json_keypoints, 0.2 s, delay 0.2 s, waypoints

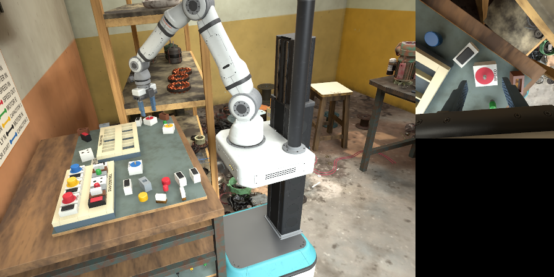R 424 -298 79, -1 0 -100, -78 -62 1, 60. Base. Camera 485 962 566, -23 -85 -47, -95 30 -7
{"arm": {"points": [424.9, -298.8, 198.8, 455.0, -273.8, 78.6, 392.7, -323.1, 79.0]}, "base": [0.0, 0.0, 0.000]}

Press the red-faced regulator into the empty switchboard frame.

{"arm": {"points": [425.3, -302.8, 172.8, 455.9, -278.3, 52.6, 393.3, -327.4, 53.0]}, "base": [0.7, 0.0, 0.000]}
